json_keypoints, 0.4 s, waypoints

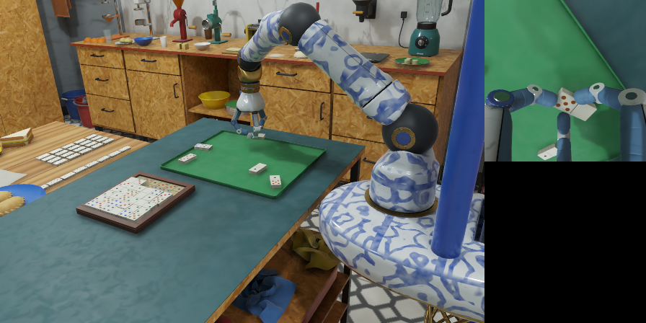R 577 -187 44, 1 1 -100, -95 -32 -1, 27, tips 0 -20 131, 20 10 132, -20 9 132. Base. Camera -110 892 546, 51 -75 -42, -84 -54 -5
{"arm": {"points": [576.9, -188.6, 163.7, 599.5, -179.9, 43.9, 555.4, -194.9, 43.5], "thumb": [0.0, -19.6, 130.8], "index": [19.9, 9.6, 132.0], "middle": [-20.2, 9.3, 132.5]}, "base": [0.0, 0.0, 0.000]}

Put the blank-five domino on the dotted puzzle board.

{"arm": {"points": [608.8, -90.7, 175.0, 618.6, -73.4, 55.6, 605.2, -102.2, 54.6], "thumb": [0.0, -19.5, 130.8], "index": [13.9, 8.6, 129.5], "middle": [-14.2, 8.1, 129.7]}, "base": [0.1, -0.2, 0.000]}
